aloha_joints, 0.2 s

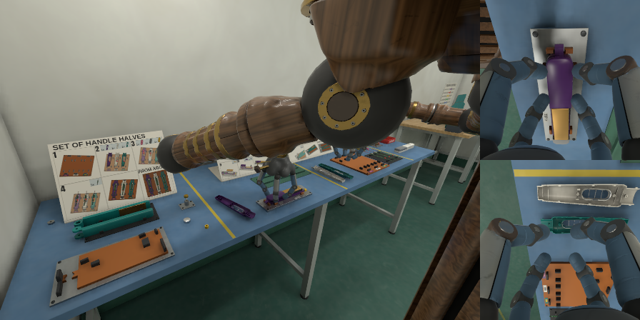R joints 74 74 -88 108 75 -97 70, 611 -452 928, 0 0 -100, 80 -60 0, 48, tips 0 -34 179, 34 0 179, 0 34 179, -34 0 179. L joints 32 67 -97 114 66 -93 -45, 543 19 843, 0 0 -100, 61 79 0, 53, tips 0 37 178, 37 -1 178, 1 -36 178, -37 1 178. Torso joints 324. Base. Camera -125 494 1339, 84 -38 -39, -40 -91 2
[0.565, 1.167, -1.694, 1.991, 1.154, -1.626, -0.786, 0.27, 0.000, 0.037, 0.178, 0.037, -0.001, 0.178, 0.001, -0.036, 0.178, -0.037, 0.001, 0.178, 1.287, 1.286, -1.540, 1.886, 1.304, -1.687, 1.218, 0.25, 0.000, -0.034, 0.179, 0.034, 0.000, 0.179, 0.000, 0.034, 0.179, -0.034, 0.000, 0.179, 0.324, 0.000, 0.000, 0.000]

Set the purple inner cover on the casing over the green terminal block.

[0.567, 1.164, -1.698, 1.991, 1.148, -1.622, -0.786, 0.19, 0.000, 0.033, 0.176, 0.030, 0.005, 0.176, -0.005, -0.031, 0.176, -0.029, -0.004, 0.175, 1.287, 1.286, -1.539, 1.886, 1.304, -1.687, 1.218, 0.25, 0.000, -0.034, 0.179, 0.035, 0.000, 0.179, 0.000, 0.035, 0.179, -0.034, 0.000, 0.179, 0.324, 0.000, 0.000, 0.000]
